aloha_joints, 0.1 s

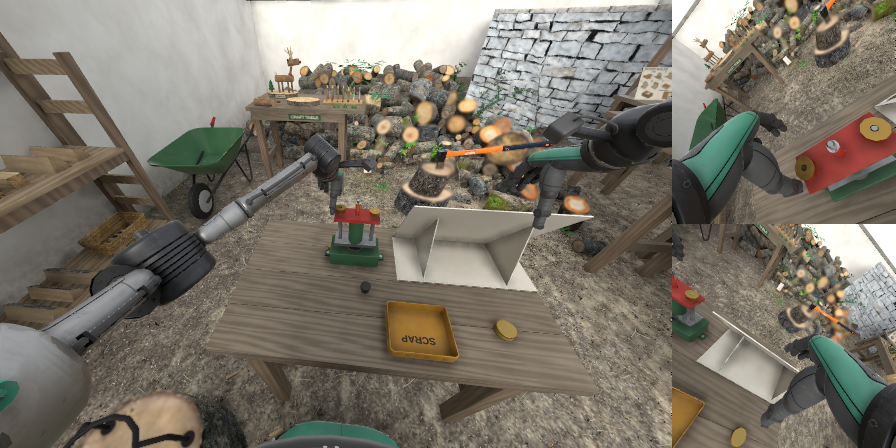R joints 52 72 -32 114 -114 81 -147, 486 -323 347, 0 0 -100, 100 0 0, 96, tips 15 -12 123, 21 106 124, 4 106 125, -13 107 122, -28 104 102. L joints 65 14 -55 67 30 -74 40, 650 62 210, 0 1 -100, -100 2 0, 80, tips 13 1 124, 24 -94 126, 6 -94 125, -10 -40 66, -21 -39 59. Torso joints 347. Base. Head 5 40. Camera 100 9 611, 74 7 -67, 9 -100 0
[1.129, 0.250, -0.959, 1.176, 0.531, -1.288, 0.703, 0.83, 0.013, 0.001, 0.124, 0.024, -0.094, 0.126, 0.006, -0.094, 0.125, -0.010, -0.040, 0.066, -0.021, -0.039, 0.059, 0.908, 1.251, -0.564, 1.994, -1.990, 1.420, -2.561, 1.00, 0.015, -0.012, 0.123, 0.021, 0.106, 0.124, 0.004, 0.106, 0.125, -0.013, 0.107, 0.122, -0.028, 0.104, 0.102, 0.347, 0.000, 0.000, 0.000, 0.089, 0.696]

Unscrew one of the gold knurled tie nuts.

[1.118, 0.305, -0.979, 1.257, 0.593, -1.285, 0.666, 0.71, 0.015, -0.008, 0.124, 0.024, -0.087, 0.126, 0.006, -0.085, 0.125, -0.010, -0.040, 0.066, -0.021, -0.039, 0.059, 0.914, 1.246, -0.565, 1.993, -1.992, 1.426, -2.560, 1.00, 0.015, -0.012, 0.123, 0.021, 0.106, 0.124, 0.004, 0.106, 0.125, -0.013, 0.107, 0.122, -0.028, 0.104, 0.102, 0.346, 0.000, 0.000, 0.000, 0.091, 0.696]
